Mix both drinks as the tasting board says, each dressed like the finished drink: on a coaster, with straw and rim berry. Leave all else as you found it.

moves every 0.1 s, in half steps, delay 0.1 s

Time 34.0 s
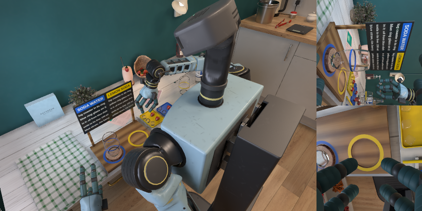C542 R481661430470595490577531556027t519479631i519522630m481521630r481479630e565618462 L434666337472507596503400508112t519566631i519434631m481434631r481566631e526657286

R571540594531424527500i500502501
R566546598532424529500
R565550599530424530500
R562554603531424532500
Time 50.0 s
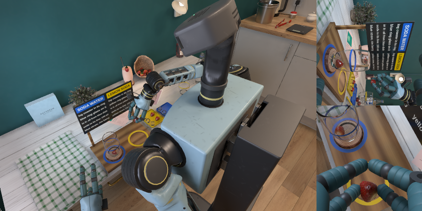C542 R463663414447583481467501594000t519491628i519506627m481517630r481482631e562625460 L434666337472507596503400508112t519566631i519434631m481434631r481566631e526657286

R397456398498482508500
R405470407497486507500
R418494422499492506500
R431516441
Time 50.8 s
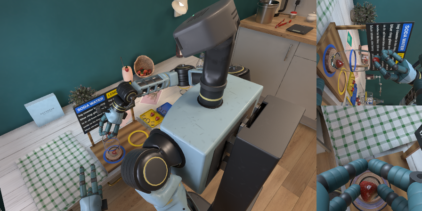C542 R436661390446580474456500590000t519491628i519506627m481517630r481482631e530625446 L434666337472507596503400508112t519566631i519434631m481434631r481566631e526657286

R503504501
hold
hold
hold
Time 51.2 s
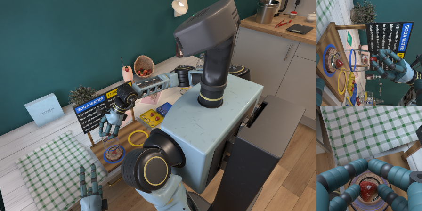C542 R436663390446580474457500590000t519491628i519506627m481517630r481482631e530626445 L434666337472507596503400508112t519566631i519434631m481434631r481566631e526657286

hold
R504500502
R507500503
hold
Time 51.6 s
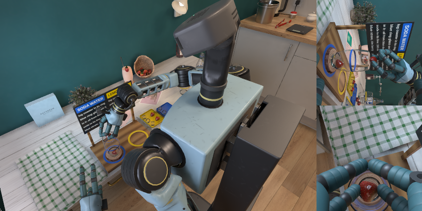C542 R436663390446580474457500590000t519491628i519506627m481517630r481482631e530626446 L434666337472507596503400508112t519566631i519434631m481434631r481566631e526657286

hold
hold
hold
Rt500499501i500502501m500490497r500510497
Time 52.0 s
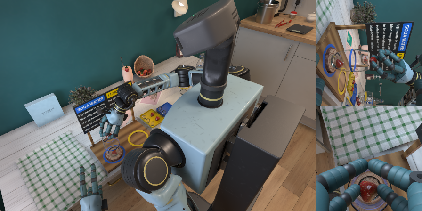C542 R436663390446580474457500590000t519491628i519506627m481517630r481482631e530626446 L434666337472507596503400508112t519566631i519434631m481434631r481566631e526657286

Rt500492502i500509503m500498499r500503499
Rt500485503i500517504m500507500r500494500
Rt500484502i500519503m500510500r500491500
Rt500489501m500510500r500491500
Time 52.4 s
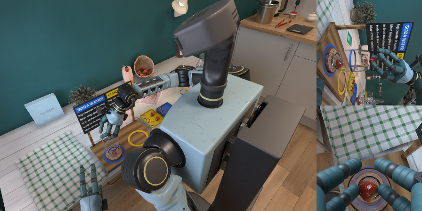C542 R436663390446580474457500590020t519481630i519517630m481520630r481480631e530626446 L434666337472507596503400508112t519566631i519434631m481434631r481566631e526657286

Rm500506501
Rr500498500
hold
R507488503m500499500
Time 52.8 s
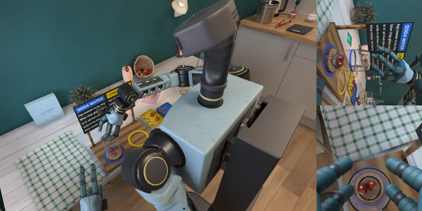C542 R436663390446580474457500590037t519473631i519527631m481528631r481473631e530626446 L434666337472507596503400508112t519566631i519434631m481434631r481566631e526657286

R514468510m500499500
R533464531500498500500t500505500i500496500m500494500r500504500
R559482562500496500500m500495500
R583508591500492500500i500496500r500504500
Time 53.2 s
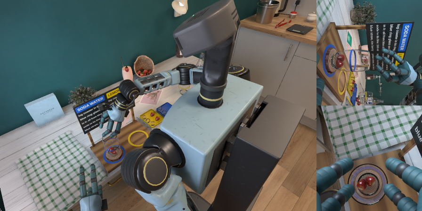C542 R439658393446580474456500590034t519476631i519526631m481525631r481474631e532625448 L434666337472507596503400508112t519566631i519434631m481434631r481566631e526657286

R599530610500492500500i500496500m500495499r500504500
R605540620500490500500t500505498i500491498m500490497r500509498
R608544620499492498500t500499500i500499500m500500499r500501500
R608546620501490497500t500499501m500503501
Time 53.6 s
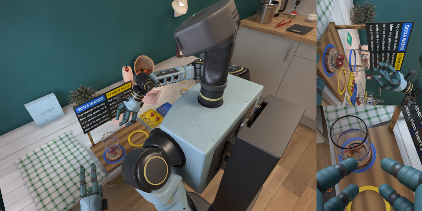C542 R456663411447579471452500588023t519480630i519519630m481518630r481481630e551625458 L434666337472507596503400508112t519566631i519434631m481434631r481566631e526657285

R608546620501492497500r500497501
R608546623502490499500i500502501
R608548623500492500500
R609548622500492500500
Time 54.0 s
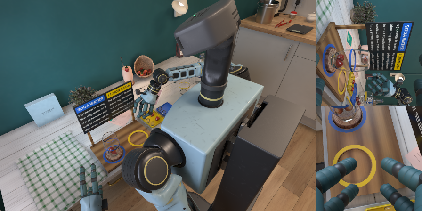C542 R474671432449580468447500585028t519478631i519522631m481522631r481478631e575624461 L434666337472507596503400508112t519566631i519434631m481434631r481566631e526657285

R609548622500492500500
R605544615502492499500
R597542608502492499500
R578542587502492499500
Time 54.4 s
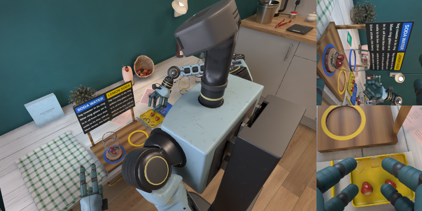C542 R492679453450580466443500582028t519478632i519522631m481522631r481478631e592620459 L434665337472507596503400508112t519566631i519434631m481434631r481566631e526657285

R552544559
R527538530
hold
hold
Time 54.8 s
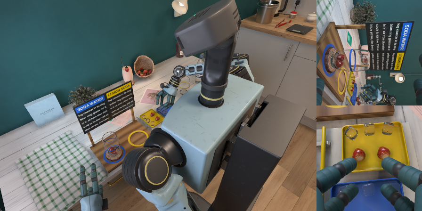C542 R501686463451580464441500581028t519478632i519522631m481522631r481478631e597620457 L434665337472507596503400508112t519566631i519434631m481434631r481566631e526657285

R501500497
hold
hold
hold
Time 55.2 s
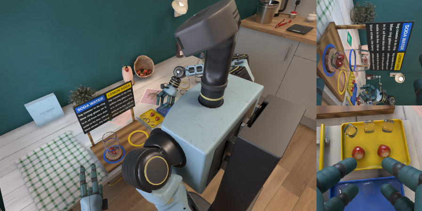C542 R501687463451580465441500581028t519478632i519522631m481522631r481478631e597620457 L434665337472507596503400508112t519566631i519434631m481434631r481566631e526657286

hold
R498498497
hold
hold
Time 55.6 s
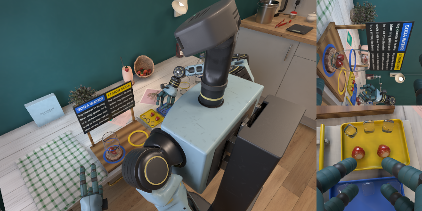C542 R501687463451580465441500581028t519478632i519522631m481522631r481478631e597620457 L434665337472507596503400508112t519566631i519434631m481434631r481566631e526657286

hold
R501514497
R501530497
R501542497
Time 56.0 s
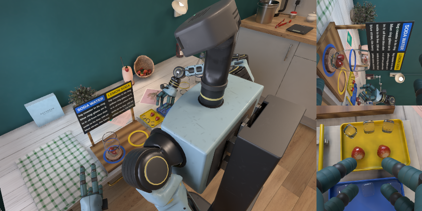C542 R501689463451580465441500581028t519478632i519522631m481522631r481478631e596621457 L434665337472507596503400508112t519566631i519434631m481434631r481566631e526657286

R501544497
R502538499
R501532497
R501518497
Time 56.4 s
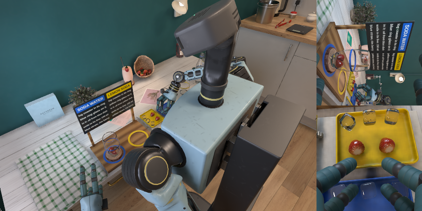C542 R501695463451580465441500581028t519478632i519522631m481522631r481478631e595623457 L434666337472507596503400508112t519566631i519434631m481434631r481566631e526657285

hold
R502502499
Rt500506500i500495500m500494500r500504500
hold
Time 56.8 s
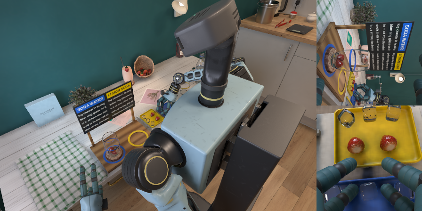C542 R501697463451580465441500581028t519478632i519522631m481522631r481478631e594624457 L434666337472507596503400508112t519566631i519434631m481434631r481566631e526657285

Rt500506500i500495500m500494500r500504500
Rt500504500i500495500m500495500r500504500
Rt500502499i500498499m500498499r500501499
Rt500504498i500494498m500493497r500506498
